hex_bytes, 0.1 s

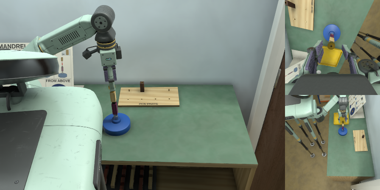R -141 597 872, 0 100 0, 17 0 -98, 57. Base. Camera 830, -2 61 80, 100 4 0

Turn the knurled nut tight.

81E8957E78008008006B5800800800
